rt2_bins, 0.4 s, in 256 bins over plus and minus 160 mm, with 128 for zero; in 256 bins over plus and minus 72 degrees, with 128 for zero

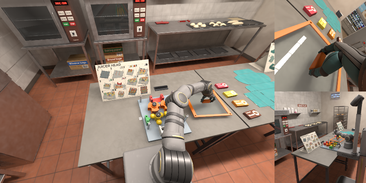R 419 -498 47, 0 1 -100, -14 -99 -1, 55, tips 13 7 105, 18 76 108, 3 74 105. Base. Head -12 47. Camera 18 141 714, 67 -14 -73, -20 -98 0

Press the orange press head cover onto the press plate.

0 138 157 156 128 128 129 129 128 128 128 128 128 128 128 128 128 128 128 128 128 128
